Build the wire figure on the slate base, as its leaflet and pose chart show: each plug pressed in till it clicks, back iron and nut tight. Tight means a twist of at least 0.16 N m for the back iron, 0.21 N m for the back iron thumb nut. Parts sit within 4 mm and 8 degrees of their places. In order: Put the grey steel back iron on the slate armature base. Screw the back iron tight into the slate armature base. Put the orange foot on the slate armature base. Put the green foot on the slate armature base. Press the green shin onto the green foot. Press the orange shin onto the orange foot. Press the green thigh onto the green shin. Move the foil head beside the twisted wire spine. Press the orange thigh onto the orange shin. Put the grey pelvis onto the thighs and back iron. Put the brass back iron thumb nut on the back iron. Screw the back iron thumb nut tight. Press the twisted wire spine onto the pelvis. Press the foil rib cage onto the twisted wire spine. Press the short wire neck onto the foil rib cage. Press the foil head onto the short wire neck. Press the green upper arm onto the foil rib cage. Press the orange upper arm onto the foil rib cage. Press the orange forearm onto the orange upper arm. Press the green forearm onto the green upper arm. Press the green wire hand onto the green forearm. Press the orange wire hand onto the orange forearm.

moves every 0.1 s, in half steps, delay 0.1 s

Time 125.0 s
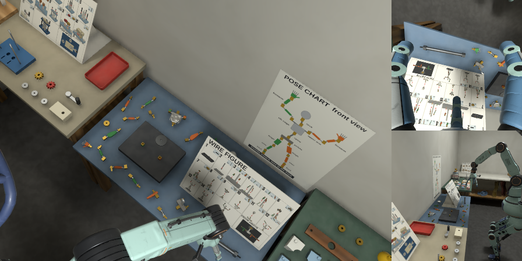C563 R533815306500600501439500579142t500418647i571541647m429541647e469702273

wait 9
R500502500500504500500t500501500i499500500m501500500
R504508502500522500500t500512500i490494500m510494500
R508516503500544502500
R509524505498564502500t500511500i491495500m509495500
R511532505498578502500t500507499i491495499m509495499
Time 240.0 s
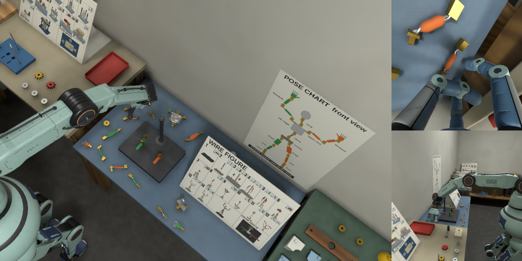C563 R458872468469588535440453565034t500529602i520512647m480511647e426767397

R500498500
hold
hold
hold
R500492500
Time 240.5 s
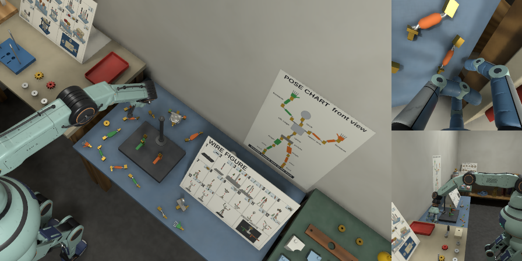C563 R458870468469588535440453565034t500529602i520512647m480511647e426765397

R500482500
R500476500
R500478500
R500486500
hold
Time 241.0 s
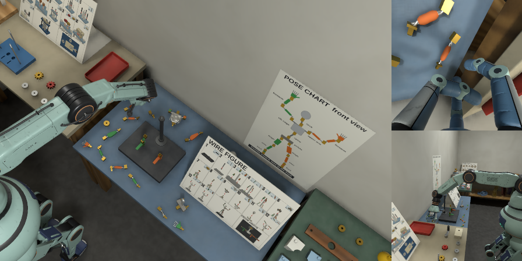C563 R458866468469588535440453565034t500529602i520512647m480511647e426761397

hold
hold
Rt500493515i502501500m498501500
hold
Rt500492515
Rt500490514
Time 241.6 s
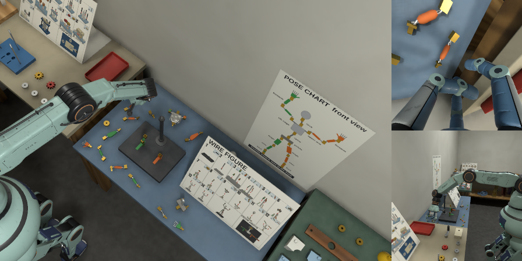C563 R458865468469588535440453565032t500524613i521512647m479512647e426761397

Rt500489514
Rt500489512
Rt500492506
Rt500493503
Rt500494502
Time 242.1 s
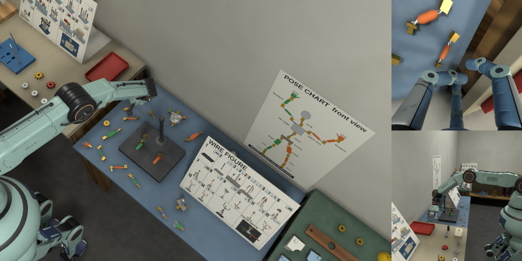C563 R458865468469588535440453565023t500509632i521513647m478512647e426761397

Rt500494502
Rt500494502
Rt500494502
R500500500496500500500t500484501i499499491m502499491
R498498502485498490500t500477500i499499487m501499487
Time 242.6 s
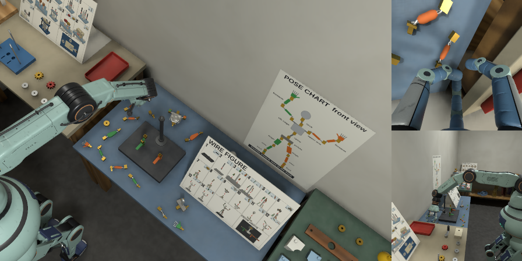C563 R458865468469589534440454565018t500499634i521513646m478512646e425761398

R496496504472498479500t500481499i499499488m501500488
R493492505465498470500t500488498m499501493
R495492506462498465500t500495499
R497492506468500466500
R497494506475500471500
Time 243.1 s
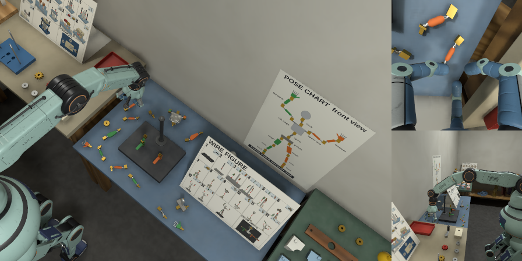C563 R458865468486598511433483572029t500478633i519511633m480512633e418758404

R498496502486500482500t500500499
R498500500
hold
hold
R498522502
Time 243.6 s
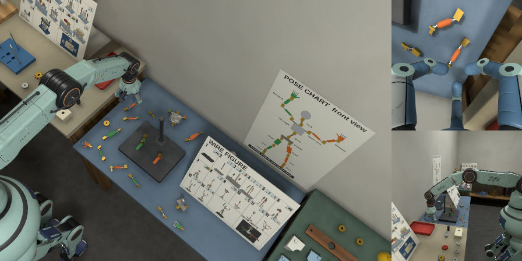C563 R458864468500600500432500574030t500477632i520511633m480512633e413757408

R498542502
R498552502500502500500
R498550502
R498548502
R498542502
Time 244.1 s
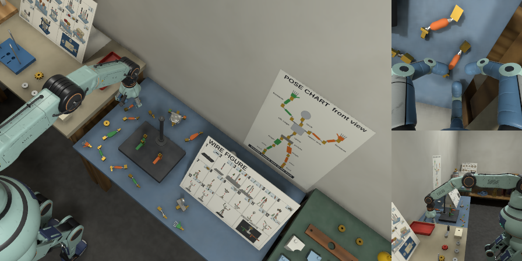C563 R457875469500600499433500574030t500477632i520511633m480512633e413770408

R500532500
R500524500
R500512500
hold
hold
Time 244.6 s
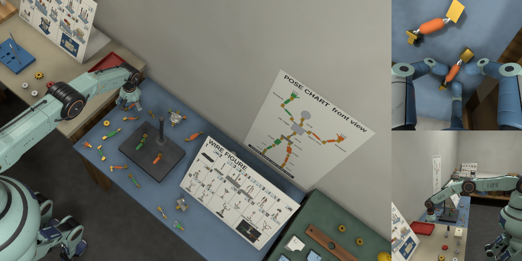C563 R457882469500600500433500574030t500477632i520511633m480512633e413776408

hold
hold
R502500500
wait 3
Rt500505500i495497499m504497500
hold
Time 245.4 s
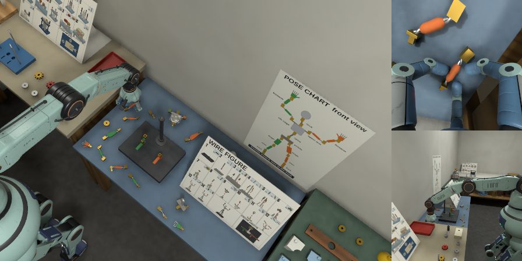C563 R457882469500600500433500574030t500477632i520511633m480512633e413776408

Rm504497500
Rt500504500i496498500m505498500
Ri496498500m505498500
Rt500504500i496498500m505498500
Rt500498500i500499500m504497500
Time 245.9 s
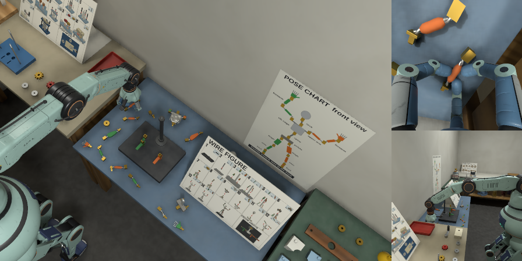C563 R457882469500600500433500574017t500483633i514508633m486508633e413776408

Rt500502498i496497497m503497497
Rt500506495i492495493m508495493
Rt500510494i488493491m511493490
Rm509494492
Rt500509496m508493494
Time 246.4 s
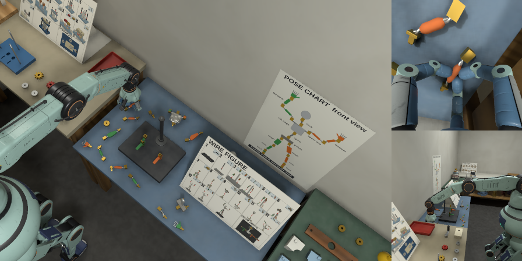C563 R457882469500600500433500574008t500484631i508507630m493507630e413776408

Rt500509496
hold
hold
hold
hold
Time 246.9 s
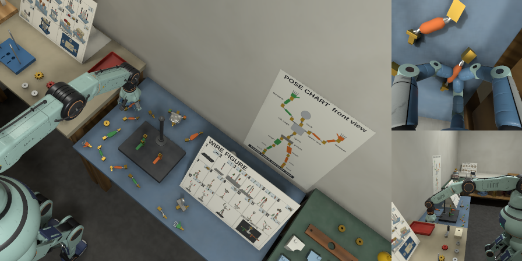C563 R457882469500600500433500574008t500485631i508507631m493507631e413776408

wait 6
R500498500
R500492500
R500482500
R500474500
R500466500
R500472500
